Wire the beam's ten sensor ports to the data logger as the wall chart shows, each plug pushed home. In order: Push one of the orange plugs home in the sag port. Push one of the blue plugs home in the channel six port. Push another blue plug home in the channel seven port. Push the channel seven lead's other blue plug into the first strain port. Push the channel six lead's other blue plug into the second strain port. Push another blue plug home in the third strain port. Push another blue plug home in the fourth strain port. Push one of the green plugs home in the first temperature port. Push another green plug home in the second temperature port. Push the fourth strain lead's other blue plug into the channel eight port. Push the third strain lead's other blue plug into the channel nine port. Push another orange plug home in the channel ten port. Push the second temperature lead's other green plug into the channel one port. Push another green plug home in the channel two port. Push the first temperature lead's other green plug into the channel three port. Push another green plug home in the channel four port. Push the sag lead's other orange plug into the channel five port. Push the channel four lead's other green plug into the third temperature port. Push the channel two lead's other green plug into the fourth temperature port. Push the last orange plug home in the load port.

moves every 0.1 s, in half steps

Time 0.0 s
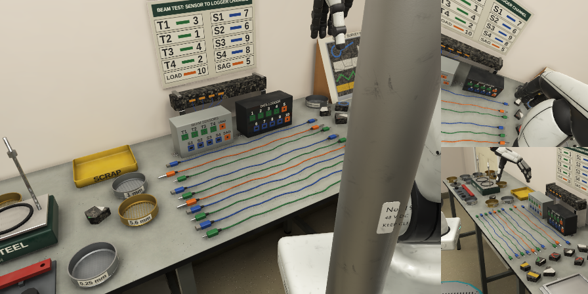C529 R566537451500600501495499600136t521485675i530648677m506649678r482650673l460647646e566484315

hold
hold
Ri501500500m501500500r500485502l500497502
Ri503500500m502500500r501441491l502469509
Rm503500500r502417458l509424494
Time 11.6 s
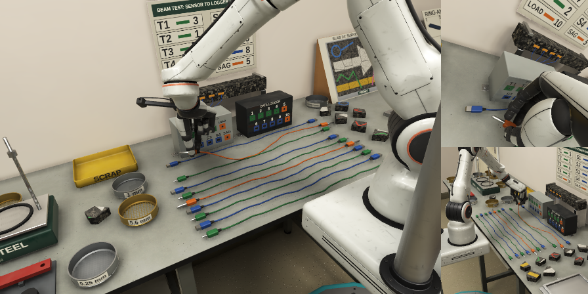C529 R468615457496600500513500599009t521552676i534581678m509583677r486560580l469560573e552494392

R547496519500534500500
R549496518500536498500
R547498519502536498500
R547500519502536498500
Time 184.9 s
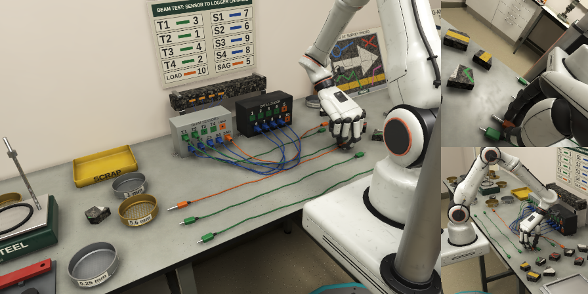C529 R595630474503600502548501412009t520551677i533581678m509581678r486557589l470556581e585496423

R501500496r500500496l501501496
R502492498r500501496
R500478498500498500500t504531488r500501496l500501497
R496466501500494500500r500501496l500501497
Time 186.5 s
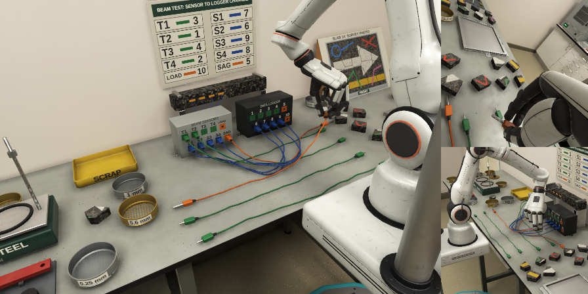C529 R581606488501600503596500472009t520551677i533581678m509581678r486561579l469559572e580489407

R471500529500464502500
R472504531500464502500
R471510529502464502500
R473516526502464502500
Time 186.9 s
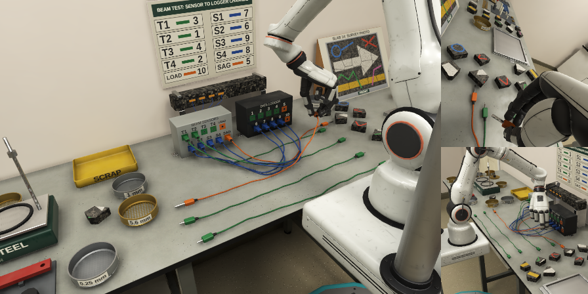C529 R574607494500600503600500500009t520551677i533581678m509581678r486561579l469559572e579489407

R477520525502464500500
R477522525502464500500
R476526523502464502500
R478530523502466502500
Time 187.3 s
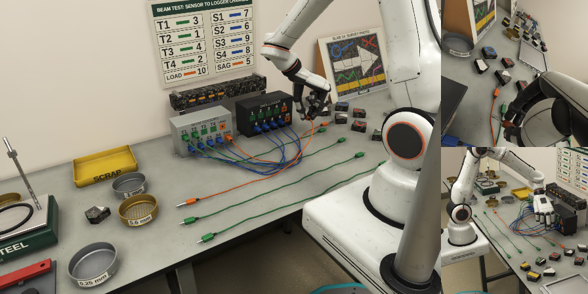C529 R568613500499600503596500527009t520551677i533581678m509581678r486561579l469559572e577490408

R481534525502470502500
R481538527502476502500
R486538521502486502500
R491534516502494502500
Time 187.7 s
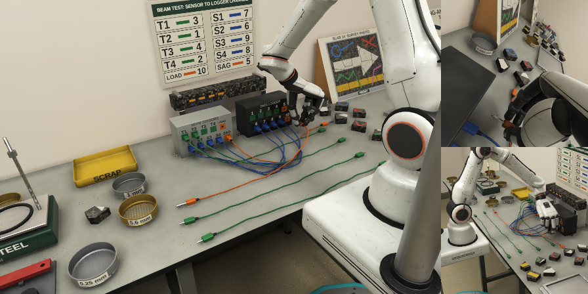C529 R564621505499600503591500542009t520551677i533581678m509581678r486561579l469559572e574492412

R496518509
hold
R502498500
hold
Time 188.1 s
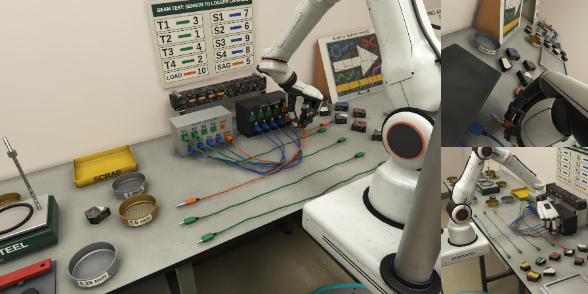C529 R564623506498600504591500542009t520551677i533581678m509581678r486561579l469559572e574493414

R502500502
R495498515500496500500
R490498529500494500500
R489500527500496500500
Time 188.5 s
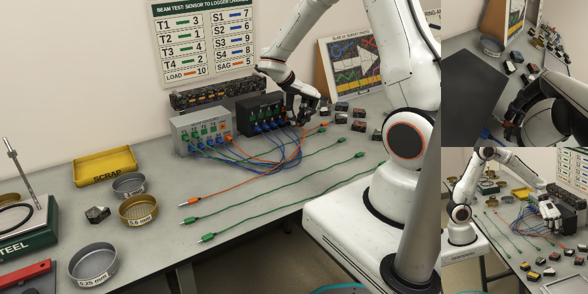C529 R562623511498600503590500544009t520551677i533581678m509581678r486561579l469559572e573494416

R493500516
R496498509
R497496507
R497498507
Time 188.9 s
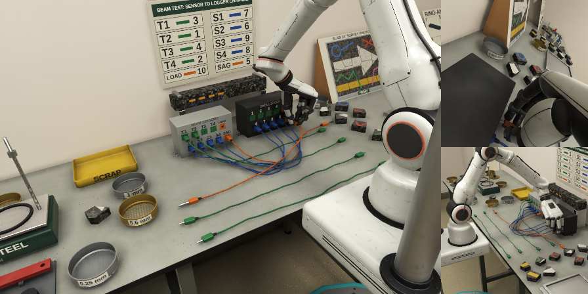C529 R561623513498600503590500544009t520551677i533581678m509581678r486561579l469559572e572496418

R497498507
R497498505
R499498504
hold
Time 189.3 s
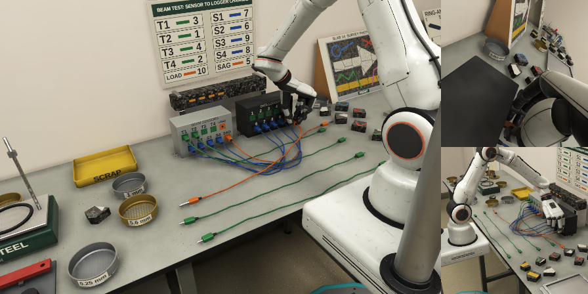C529 R560623514498600503590500544009t520551677i533581678m509581678r486561579l469559572e571496419

hold
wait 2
R500498500
R498498502
R499498504
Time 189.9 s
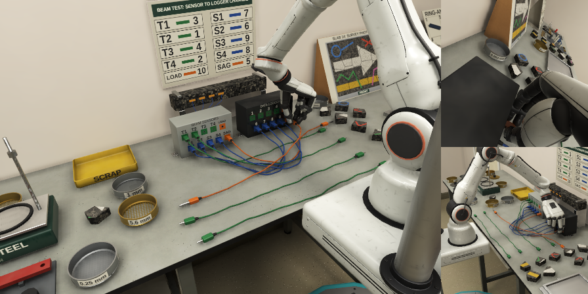C529 R560623515498600504590500544009t520551677i533581678m509581678r486561579l469559572e571496419

R499498504
hold
hold
hold
R498498502
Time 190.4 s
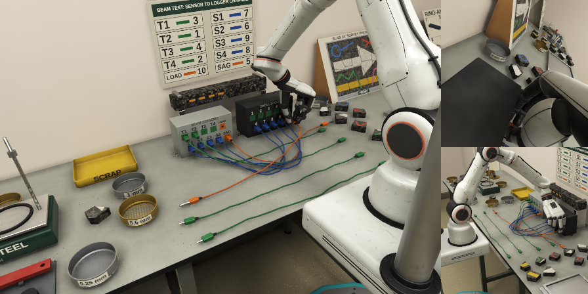C529 R560623515498600503590500544009t520551677i533581678m509581678r486561579l469559572e571497420

R495498507
R494498511
R493498514
R494500511
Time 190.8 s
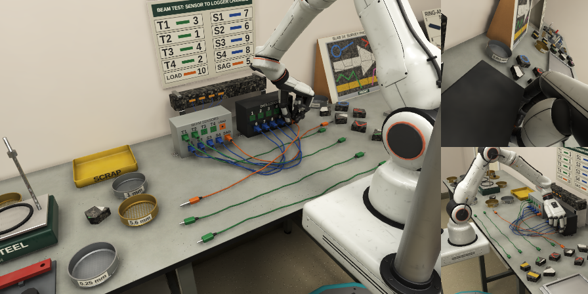C529 R559623517498600503590500544009t520551677i533581678m509581678r486561579l469559572e570498421

R494498511
R492498512
R492498512
Rt507531488m499484492
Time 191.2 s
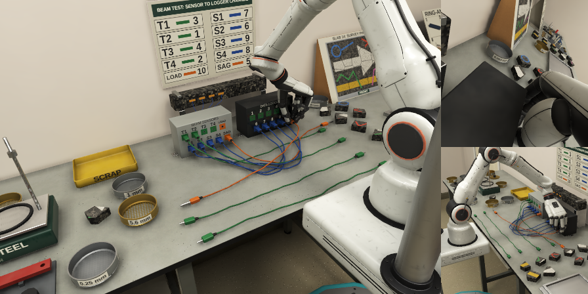C529 R558623518498600503590500544009t519551677i533581678m509581678r486561579l469559572e570499422

hold
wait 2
Rt503516495i499492497m499492496
R497498505t499500500i500499500m500499500
R497498503t500499500i500501500m500501500
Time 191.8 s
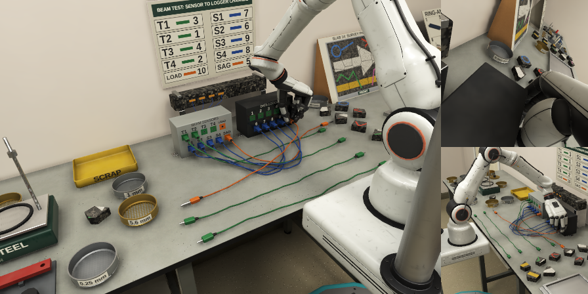C529 R558623518498600503590500544010t519550677i533581678m510581678r486561579l469559572e570499422

Rt500499500i500502500m500502500
Rt501498500i500502500m500502500
R500500500t501497500i500503500m500502500
R502502491500508502500
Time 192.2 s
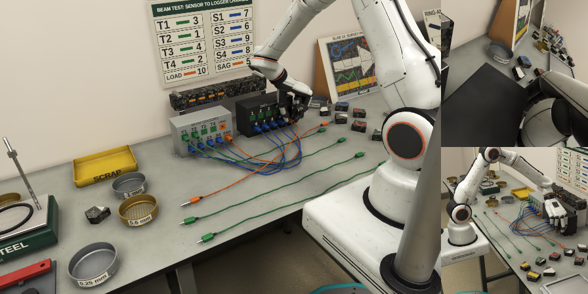C529 R558623519498600504590500544014t519549677i533584678m510584679r486561579l469559572e570499422

R507506484500518502500t501496500
R505506487500514500500
R502502491t499495501i500499500
hold
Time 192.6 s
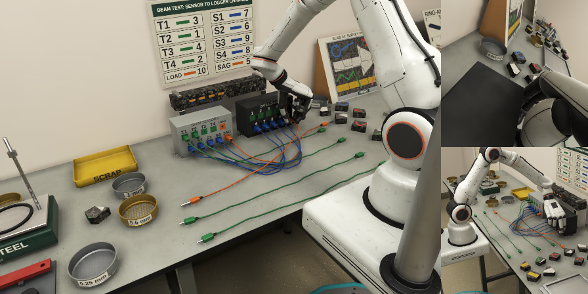C529 R559624517498600504593501536015t521549676i533585678m510585679r486561579l469559572e569499422

Rt498494501
hold
Rt500500501i501496500m499495500r501496515l501496513
Rt500503501i501494500m499493500
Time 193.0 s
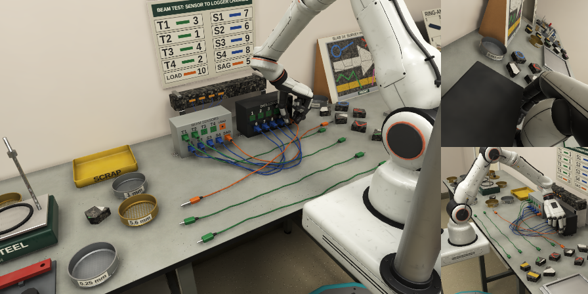C529 R559624517498600504593501536014t521548676i533584678m509584679r486559583l469557576e569499422

Rt500504500i500494499m500493499l500498509
Rt501500500i500499499m500493499r499500502l500500502
Rt501508498i499494498m500495498r499500499l501500499
Rt502520494i498488496m499490495r499500496l501501497
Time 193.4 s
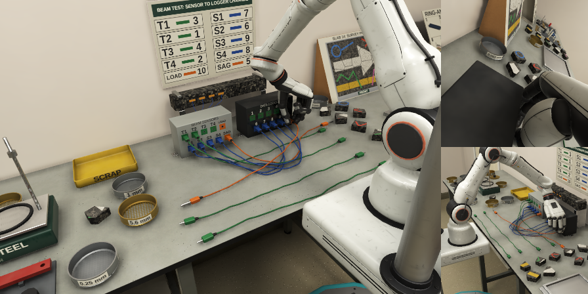C529 R559624517498600504593501536009t521549677i534581678m509579679r486557593l470555584e569499422

R500500498t503530489i497484494m498486492r500500496l501501496
Rt503531488i496483494m498485492r500500496l501501496
Rr500500496l501501496
R496498499r500500496
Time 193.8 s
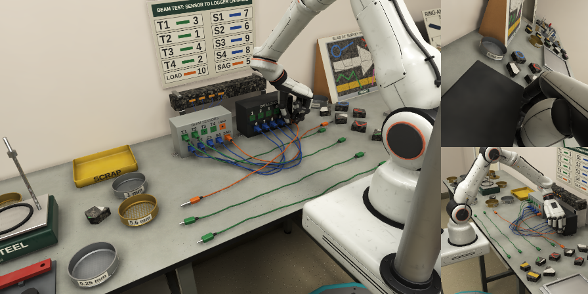C529 R559624517498600504593500536007t521551676i534581679m508578678r486557588l470557579e569499422

R490496502r500501496l500501497
R489496506r500501496l500501497
R488496513
R487496517r500501496l500501497
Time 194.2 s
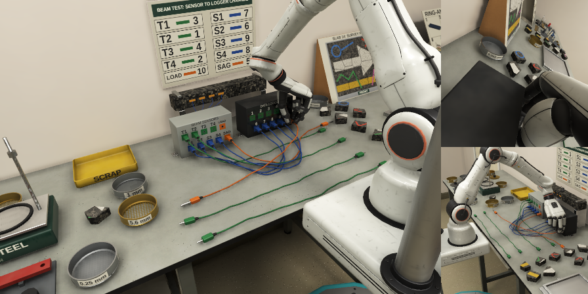C529 R558624517499600503594500535006t520553676i533581679m508579679r486558583l470558575e569500423

R485496517
hold
R490496510r499502499l500501499
hold
hold
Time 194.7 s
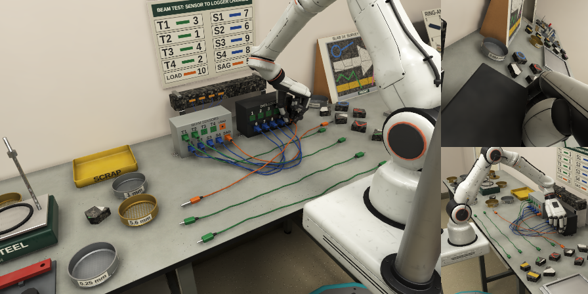C529 R557624518498600503594500535006t519553676i533582679m508579679r486560580l469560573e568501424

R495498505t505528489r500502499
R500498502t504519493i498488495m500491494r500500502l501499502
R500498502t502504498i500499498m501501498r500497509l501497507
R500498502t501495501i500506500m501507500r500497512
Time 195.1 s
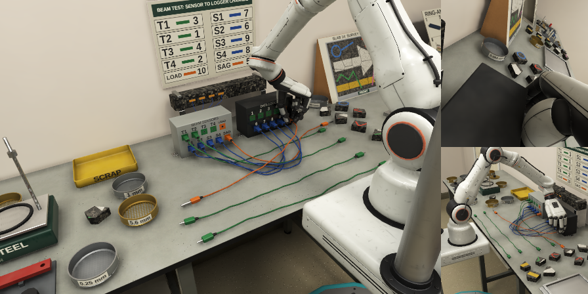C529 R558624518498600504593500536008t520552676i534583679m508580678r486559583l469558576e568500424

Rt501493501i500504499m501507500l501498508
R502496502t502493501i500503499m501506500r500500505l501499506
R504490499t502493501i500501500l501499504
R503482497t502493501m500500501
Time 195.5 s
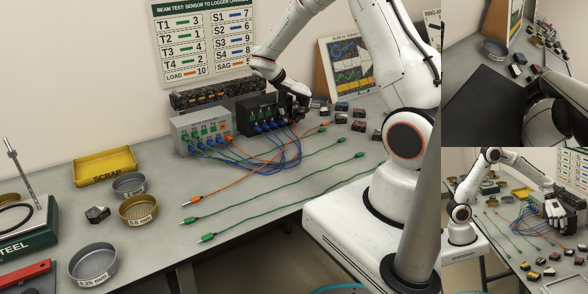C529 R558623519498600504593501536019t521548676i534587678m509588678r486557593l470556584e569500423

R504466491500502500500m500499500
R508450482500508500500i500499500
R516446470500520500500t499501500
R522454461500530500500t499503500
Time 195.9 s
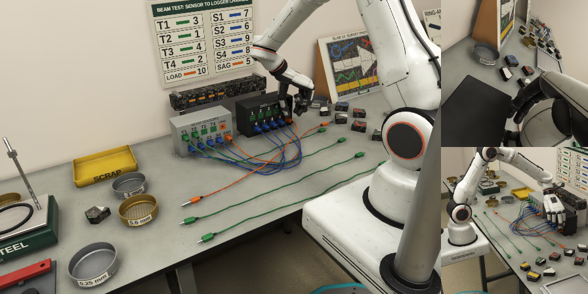C529 R560614515498600504596501529023t522543677i534587678m509587678r486557593l470555585e571496418

R524466458500534500500
R526472458498536500500t500502500
R526476458498536498500
R525480456498536498500
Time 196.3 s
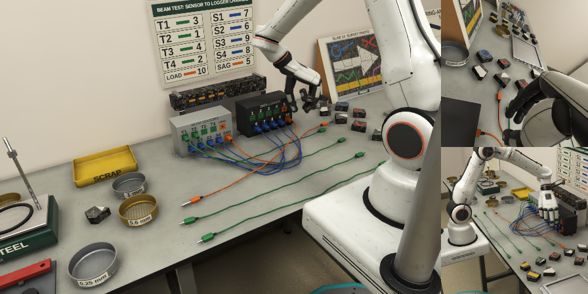C529 R565607506499600505600501503019t521546677i534586678m509587678r486557593l470555585e574494415

R525486456498536498500
R527490453496538501500
R529496453498538500500
R529500455498538498500
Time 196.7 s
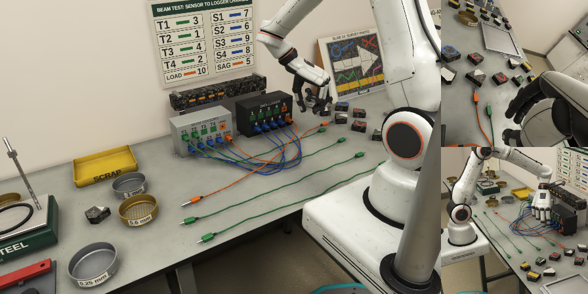C529 R571605497500600505597502476019t521546677i534586678m509587678r486557593l470555585e576492413

R527508455498536498500
R525514456498536498500
R526520458498536500500
R524522460498536500500
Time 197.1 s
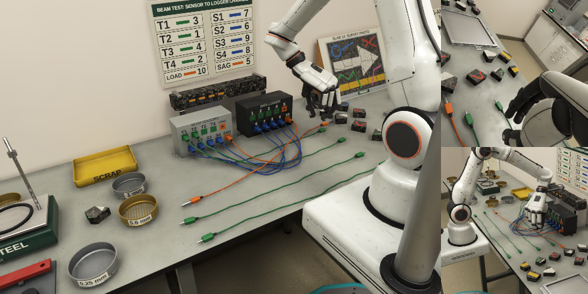C529 R576608487501600505587501450019t521546677i534586678m509587678r486557593l470555585e578492413

R524526460498536498500
R523526462498536500500
R521528463498534500500
R520526467498532500500
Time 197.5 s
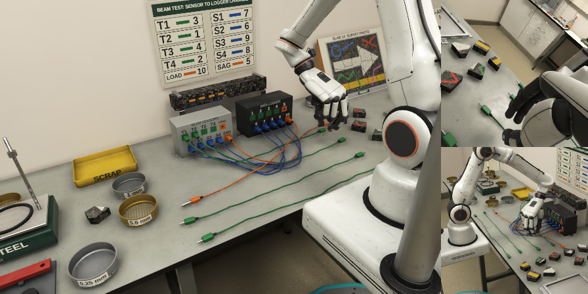C529 R581614479503600503570501429019t521546677i534586678m509587678r486557593l470555585e580493415

R515520474498524500500
R512514481498516500500
R506506489498508500500
hold
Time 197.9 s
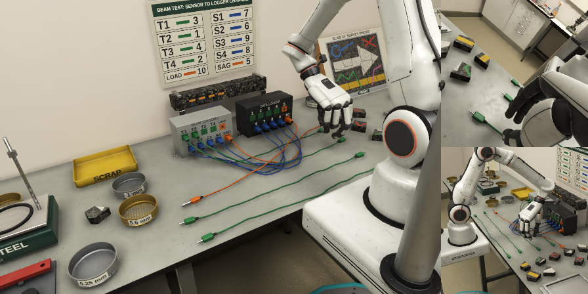C529 R584618475503600502560500420019t521546677i534586678m509587678r486557593l470555585e581493417

R500498498500500500500
R502500500
R504500501
R512506508500502500500
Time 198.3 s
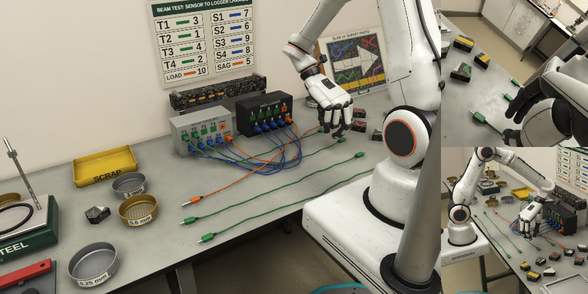C529 R584618476503600502560500420019t521546677i534586678m509587678r486557593l470555585e581493417

R524512515500504500500
R536520525500504500500
R543522530500506500500
R541524528500506500500
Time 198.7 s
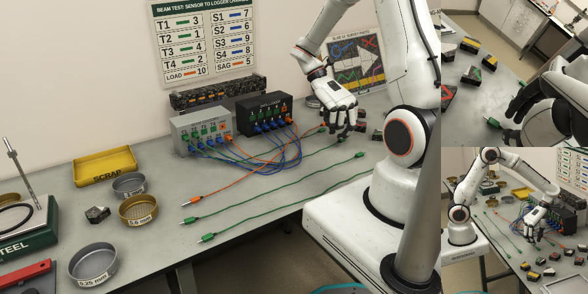C529 R592623481503600501556499417019t521546677i534586678m509587678r486557593l470555585e583496423

R533522522502504500500
R521522514
R511522506
R504522501
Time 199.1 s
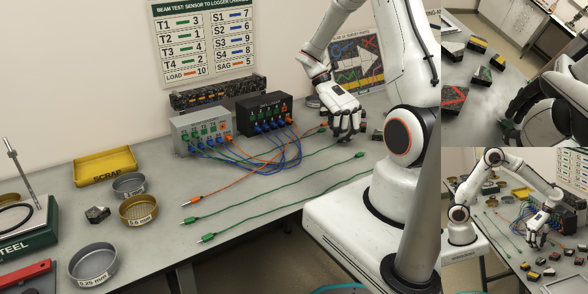C529 R596628484503600502555500417019t521546677i534586678m509587678r486557593l470555585e585499428

R502520500
hold
R500504498
hold
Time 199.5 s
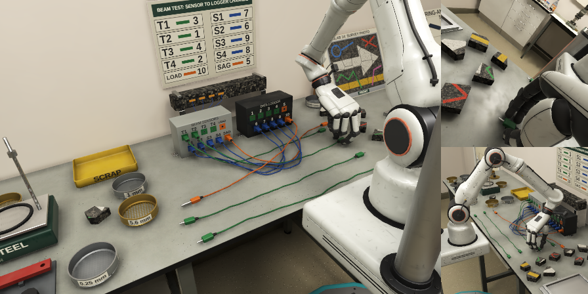C529 R596630485503600502555500417018t521547676i534586678m509587678r486557593l470555585e584500429

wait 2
Rt500504500i500495500m500496500
hold
Rt500505500i500494500m500496500
R501504496498502500500t500501500i500494500m500495500
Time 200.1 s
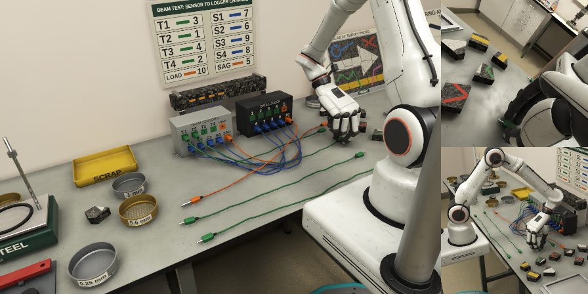C529 R596630485503600503555501417013t521549677i534582679m509583678r486557593l470555585e584500429

Rt501506498i499497499m499498499
Rt502518494i498493497m499494497r500500497l500501497
Rt503530489i497489494m499490494r500500496l501500496
Rt503530488i498486494m499488494r500500496l501501496
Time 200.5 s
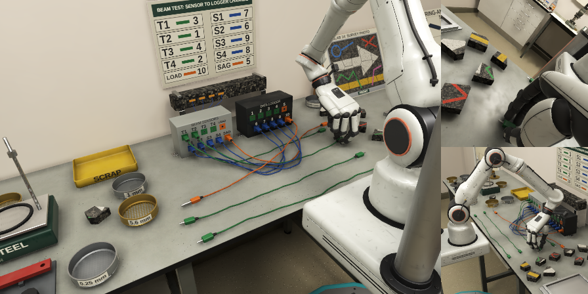C529 R596630485503600502555500416010t521550676i533581678m509582677r486557591l470556582e585500429

R502500498t503529489r500500496l501501496
R501496496r500500496
R500486498r500501496l500501497
R498472500500498500500r500501496l500501497
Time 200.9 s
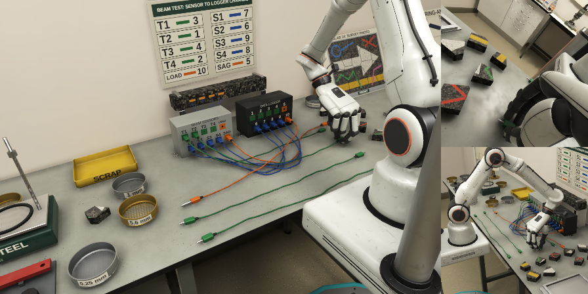C529 R596629484503600502555500416009t521551676i534580678m509582677r486558586l470557577e585500428

R490458500500490500500
R476446501500480500500r499501496l500501497
R464442504500472500500
R458448503500468500500
